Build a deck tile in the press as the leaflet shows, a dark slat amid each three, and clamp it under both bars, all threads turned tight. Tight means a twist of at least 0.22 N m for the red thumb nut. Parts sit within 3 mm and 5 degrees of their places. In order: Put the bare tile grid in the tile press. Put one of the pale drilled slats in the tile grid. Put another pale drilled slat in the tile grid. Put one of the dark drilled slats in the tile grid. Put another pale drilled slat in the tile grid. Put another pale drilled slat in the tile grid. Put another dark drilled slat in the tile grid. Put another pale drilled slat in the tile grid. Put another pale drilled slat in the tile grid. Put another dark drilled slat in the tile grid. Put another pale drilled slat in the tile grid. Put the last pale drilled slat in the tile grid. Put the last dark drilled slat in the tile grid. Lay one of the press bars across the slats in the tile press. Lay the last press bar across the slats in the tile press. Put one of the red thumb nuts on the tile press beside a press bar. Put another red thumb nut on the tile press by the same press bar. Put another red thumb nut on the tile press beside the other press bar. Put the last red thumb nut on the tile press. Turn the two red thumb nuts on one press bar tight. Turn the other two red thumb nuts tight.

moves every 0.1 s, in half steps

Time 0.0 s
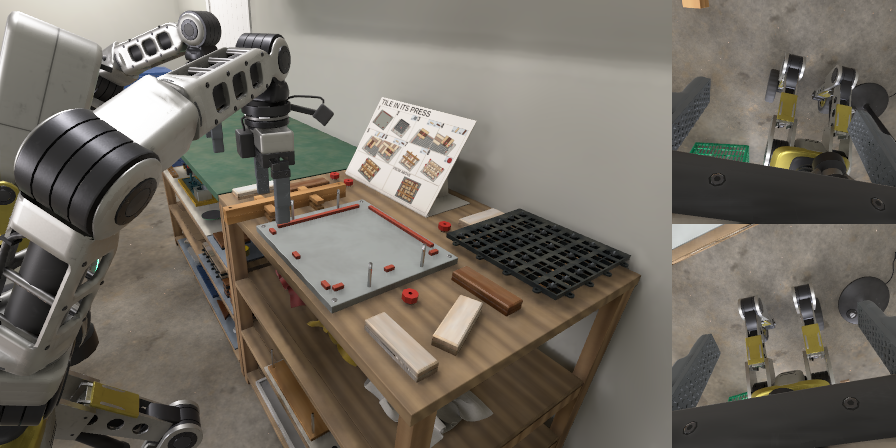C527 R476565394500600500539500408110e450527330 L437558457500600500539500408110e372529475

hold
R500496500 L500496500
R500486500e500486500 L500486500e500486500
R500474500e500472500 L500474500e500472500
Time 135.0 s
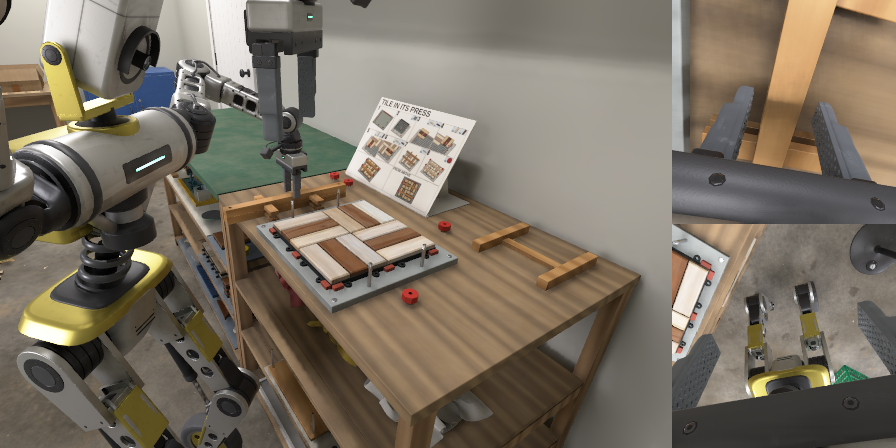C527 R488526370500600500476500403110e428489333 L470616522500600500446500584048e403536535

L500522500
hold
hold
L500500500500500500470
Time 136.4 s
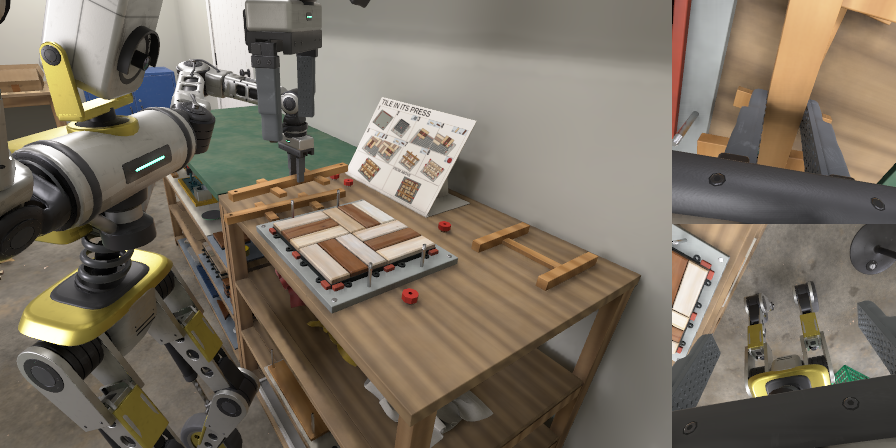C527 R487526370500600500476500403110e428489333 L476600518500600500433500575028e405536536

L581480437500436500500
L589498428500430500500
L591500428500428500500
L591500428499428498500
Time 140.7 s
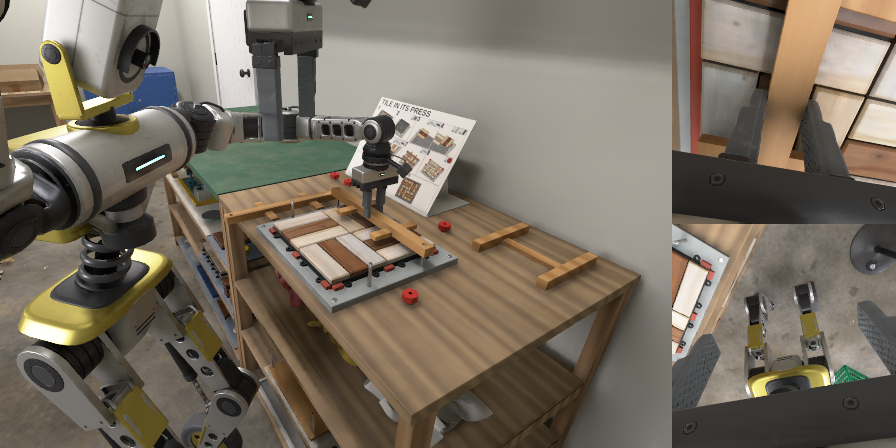C527 R488526370500600500476500403110e428489333 L526609478500600499415500447028e469564521

L500508500
L500508500
L500508500
L500508500
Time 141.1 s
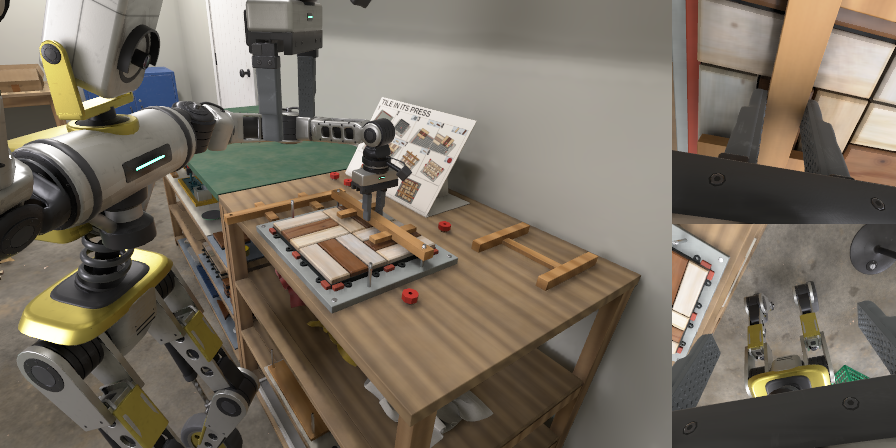C527 R488526370500600500476500403110e428488333 L526611478500600499415500447028e469565521

L500508500
L500506500
hold
L498502501
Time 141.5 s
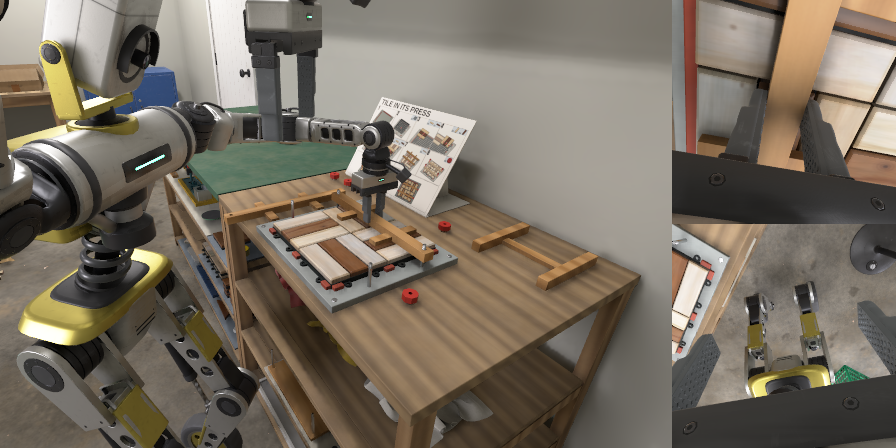C527 R487526370500600500476500403110e428488333 L526612477501600499415500447028e469565522

hold
hold
L500498500500500500500
hold
hold
hold
L500500500500500500518
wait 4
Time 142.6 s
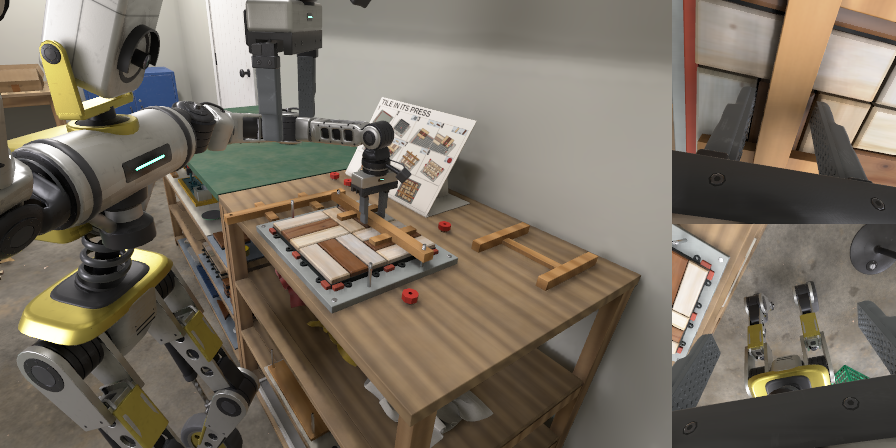C527 R487526370500600500476500403110e428488333 L526612477501600499415500447044e469565522

hold
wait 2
L495474504501504502500
L485448511501512502511
L461442531500530500500
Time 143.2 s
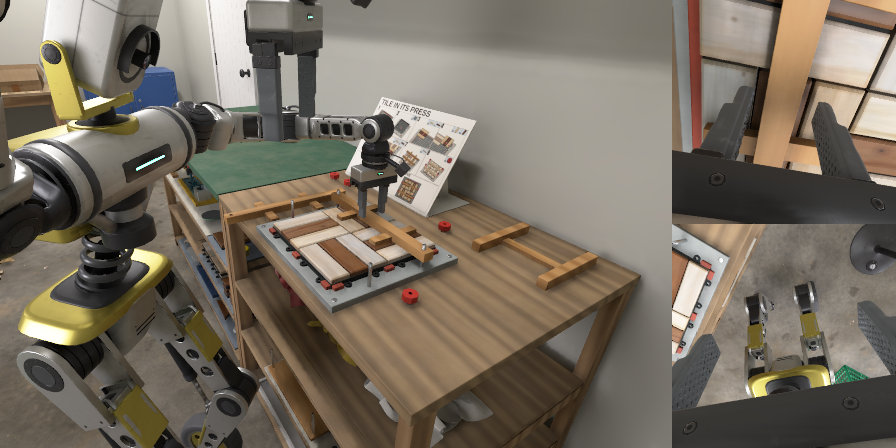C527 R488527370500600500476500403110e428488333 L525609478500600500414500449048e468563523

L436448551500550500500
L420468565501564502500
L414488568501570502500
L413498569500570500500
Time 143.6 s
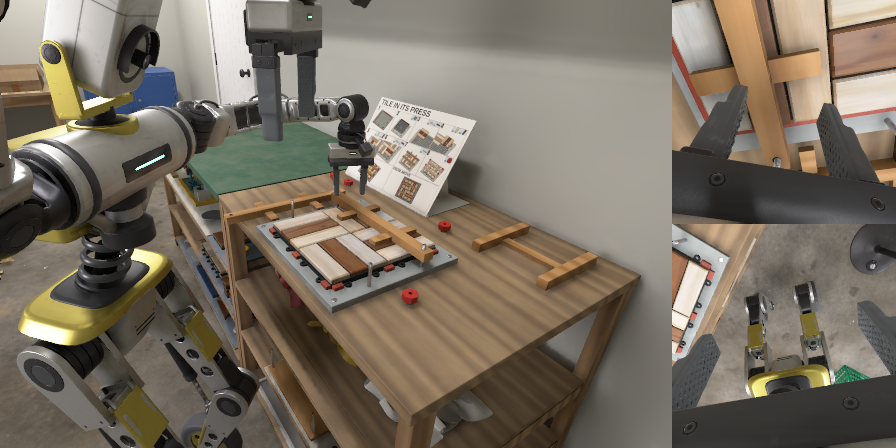C527 R487526370500600500476500403110e428489333 L509600492500600500400500493057e451554534

L411498570500570500500
L411498570501570502500
L413500569501570502500e385442506
L414500568499572503500e384450496
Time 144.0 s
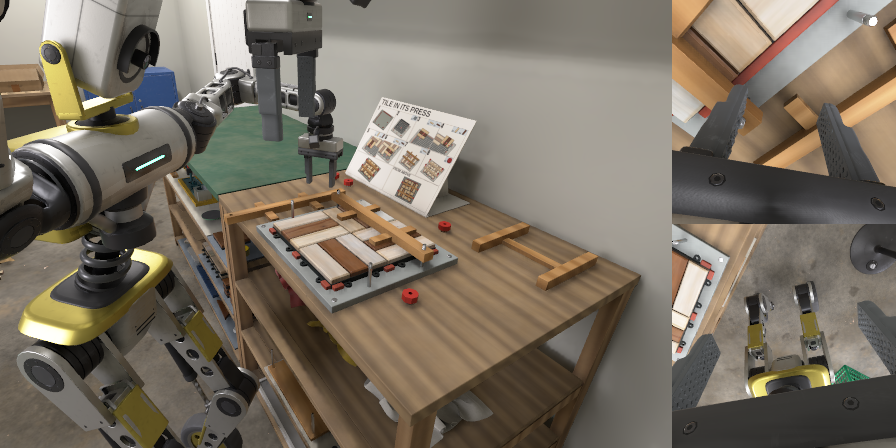C527 R487527370500600500476500403110e428489333 L489599507500600501410499544057e425540539

L414506568499570503500e385458488
L420526565500564500500e400470481
L431546555500556500500
L457554536500536500500
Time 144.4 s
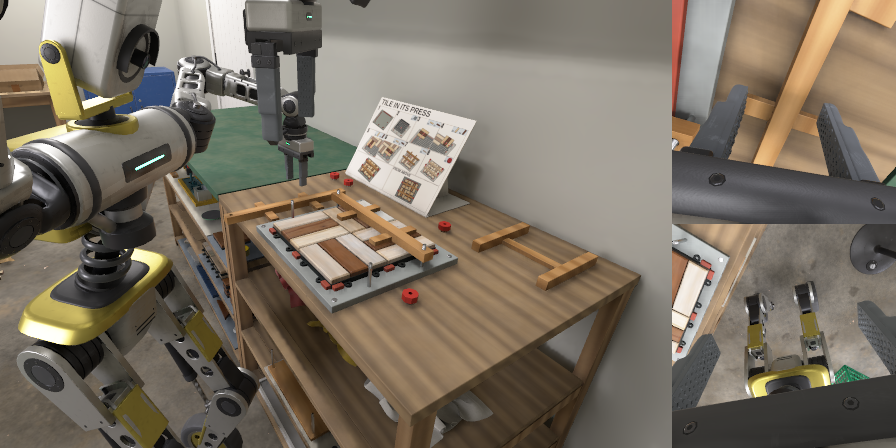C527 R487526370500600500476500403110e428488333 L472605520499600500440500580057e404533535

L482550516502518499500
L495530506
hold
L500500500
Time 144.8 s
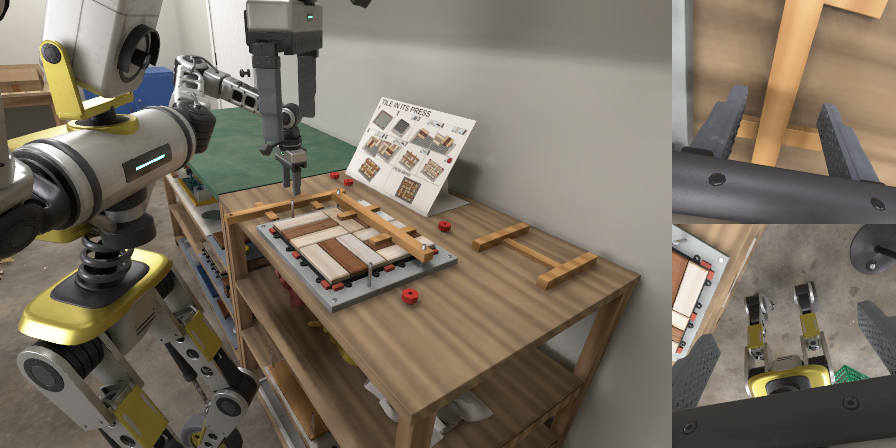C527 R487526370500600500476500403110e428488333 L469612522500600501447499585057e403533535

hold
L500504500500500500492
L500526500
L502548499498500501500
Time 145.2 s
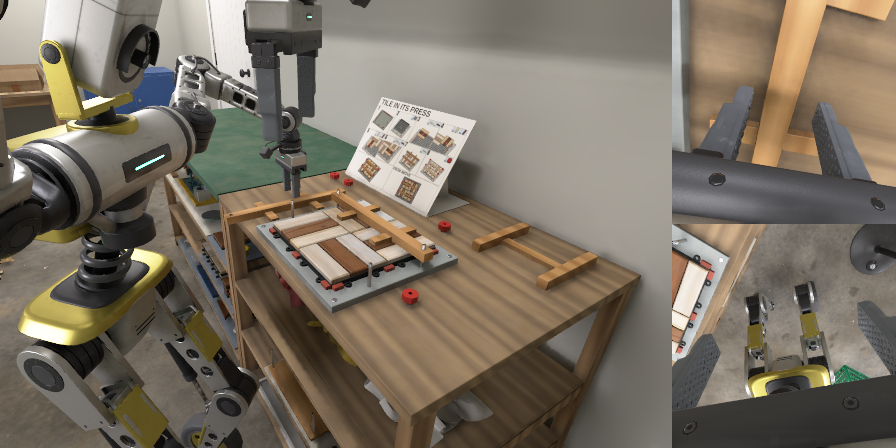C527 R487526370500600500476500403110e428488333 L469616522500600501447499585049e404533535

L502552499
L499544498
L498524501
hold
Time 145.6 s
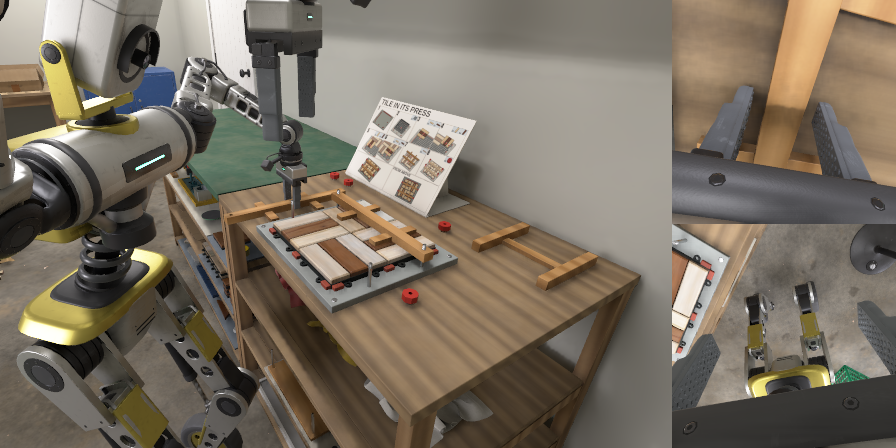C527 R487526370500600500476500403110e428488333 L470623522500600500447500585049e408534536

L500500500
L500500500500500500470
hold
hold
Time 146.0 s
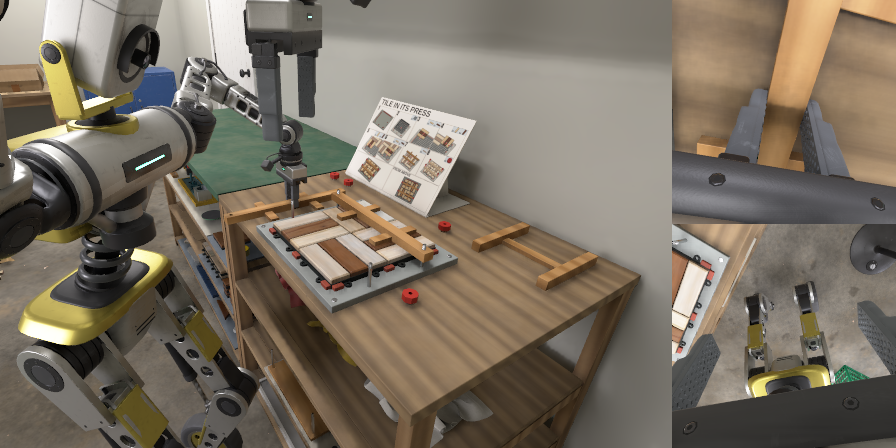C527 R487526370500600500476500403110e428488333 L470623522500600500447500585028e408534536

hold
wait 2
L500472500e484502497
L502442499
L503414497500498500500
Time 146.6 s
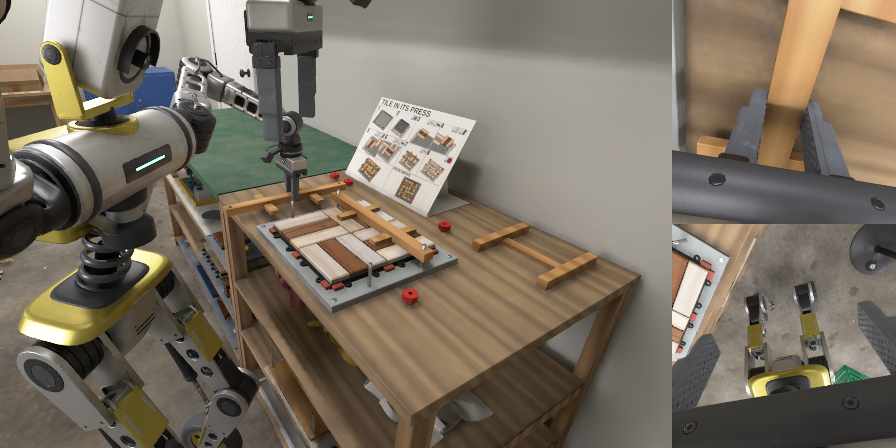C527 R487526370500600500476500403110e428489333 L470615522500600500447500585028e405534536

L505402488500492500500
L515418460500472500500
L528446428500450500500
L535476412500440500500
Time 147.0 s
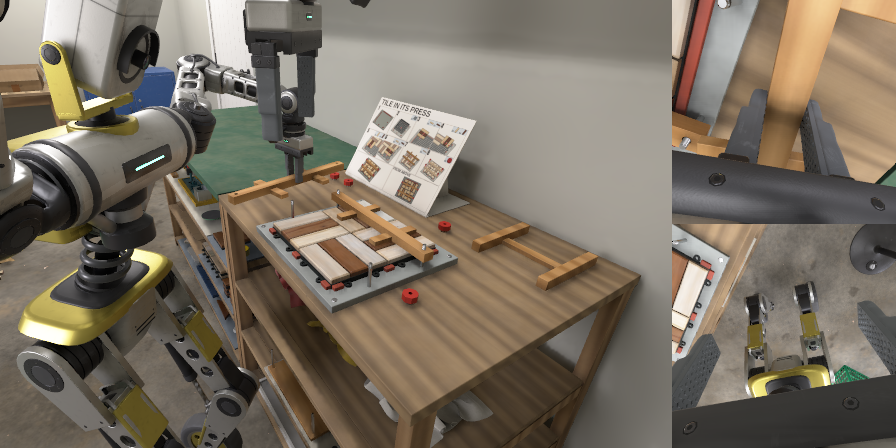C527 R487526370500600500476500403110e428489333 L474599511500600500426500568028e406533535

L538494407500436500500e584528520
L537500405498434501500
L537500405498432501500
L537500405500432500500
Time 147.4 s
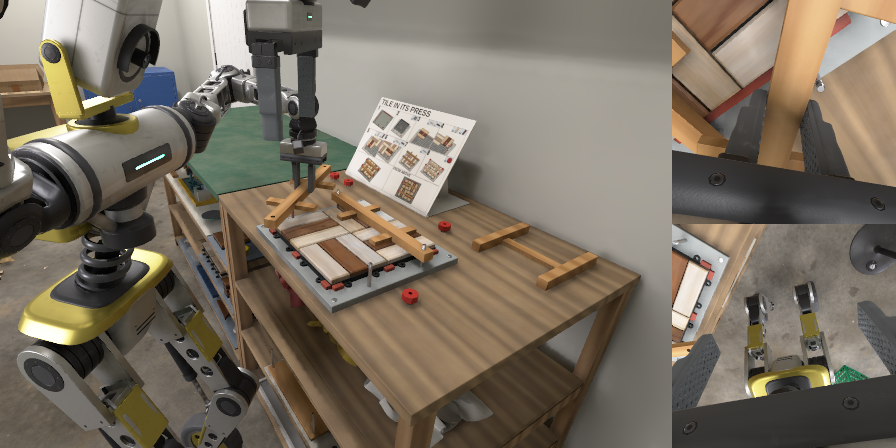C527 R487526370500600500476500403110e428488333 L482599491499600500403499524028e426540539

L537500405500432500500
L537500405500434500500
L537500405500434500500
L537500409497436499500
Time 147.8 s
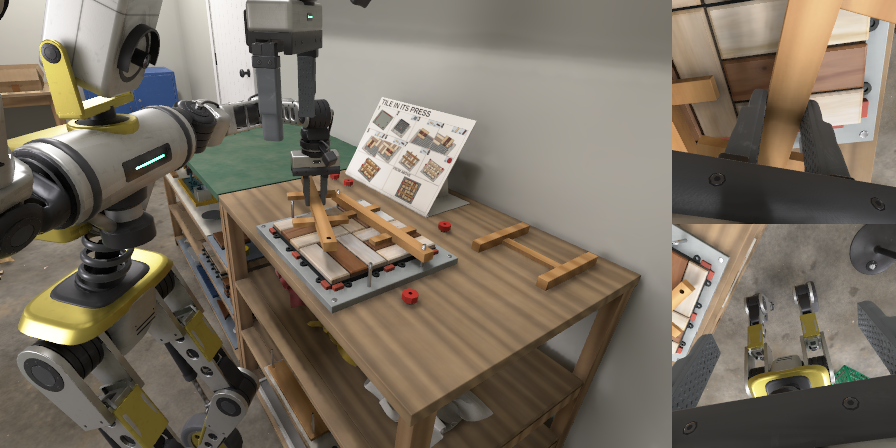C527 R488526370500600500476500403110e428488333 L490600470499600501403500474028e453556533

L533502417497442499500
L522512437500456500500
L515520460500472500500
L507516481498486501500
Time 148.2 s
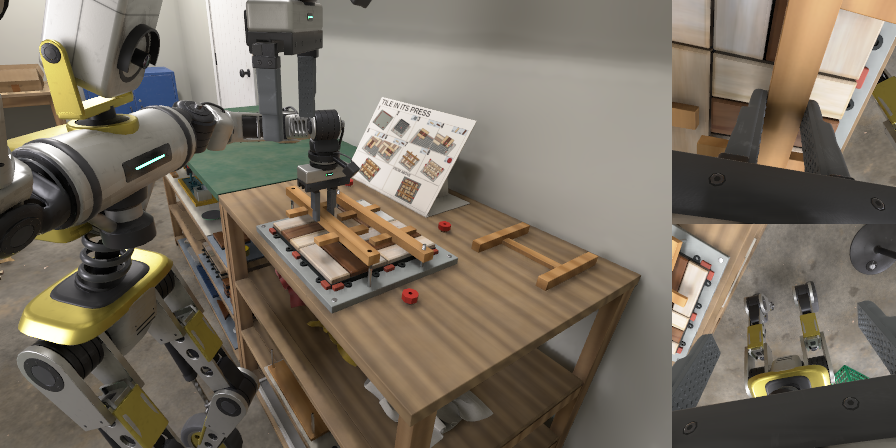C527 R488527370500600500476500403110e428488333 L495602459499600501414500449028e468565523

hold
hold
hold
L500500500
L500504500501500497500
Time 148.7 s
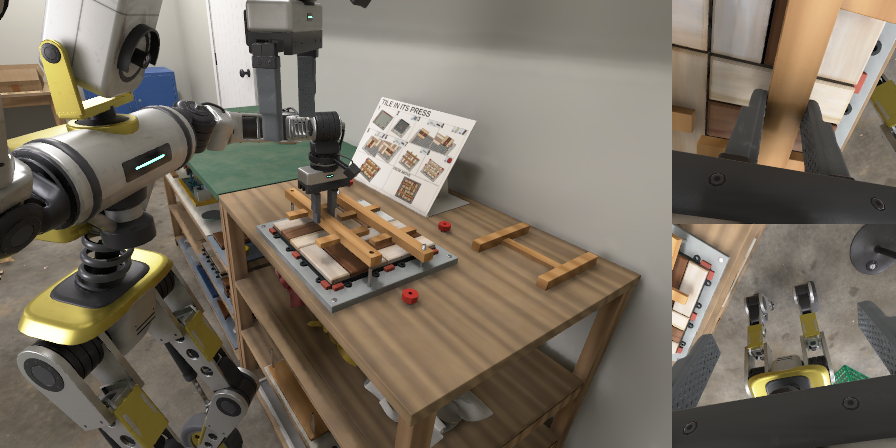C527 R488526370500600500476500403110e428488333 L495603458499600500415499447028e468565522

L500506500
L498506501499500498500
L500506500
L500504500
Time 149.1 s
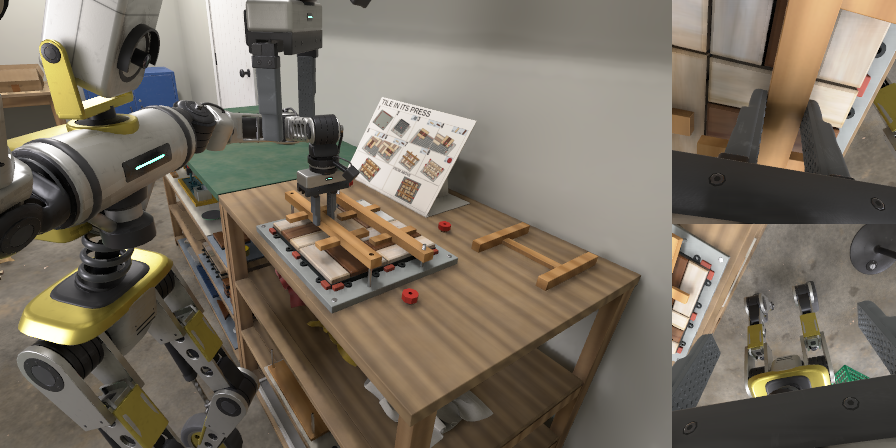C527 R487526370500600500476500403110e428488333 L495605458501600500415501447028e467565523

L499502498
L500502500500502500500
L500502500
L500502500500500500500
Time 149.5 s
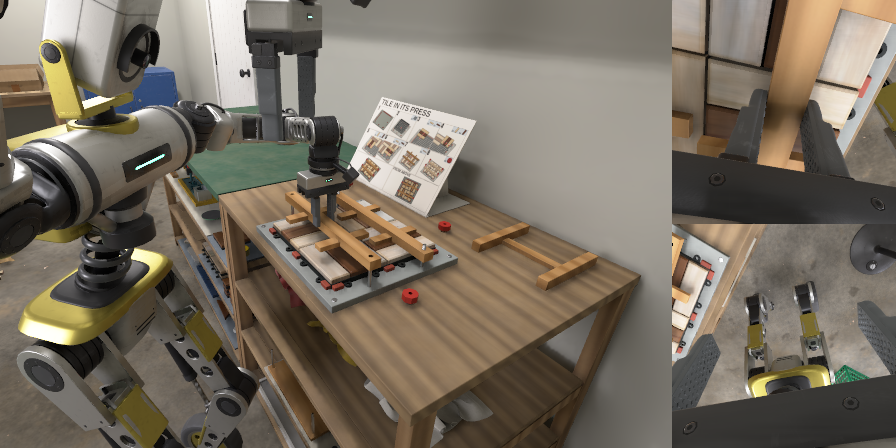C527 R487526370500600500476500403110e428488333 L495605458500600500415500447028e467566523

L500504500
L500506500
L500506500
hold
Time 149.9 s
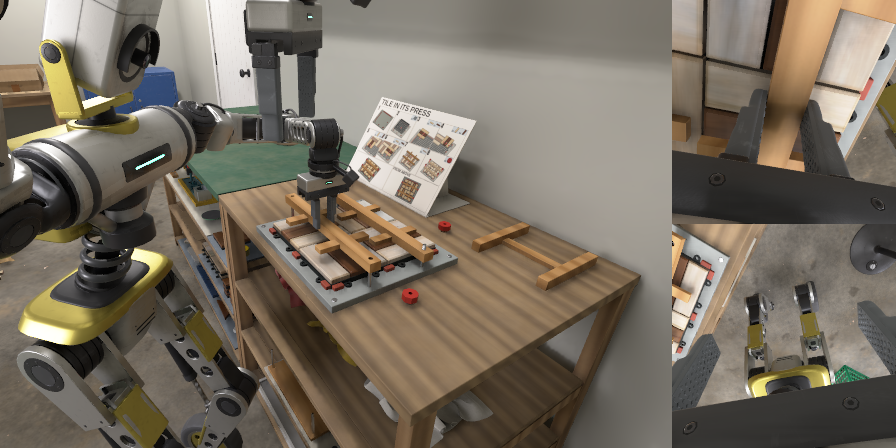C527 R488526370500600500476500403110e428488333 L495607458500600500415500447028e467566523

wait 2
L500500500
L500504500500498500500
L500508500
L498508501
